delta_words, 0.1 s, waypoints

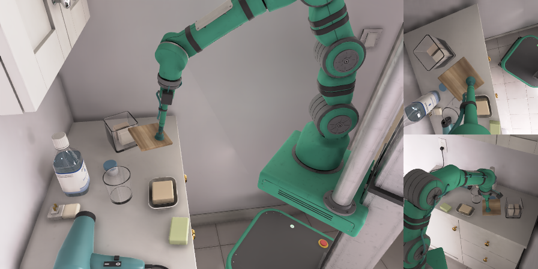R -133 597 752, -20 98 1, 98 20 9, 0. Camera 703, 1 61 79, 100 -2 0

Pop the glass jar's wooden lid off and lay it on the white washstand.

R down 50 tipright 8
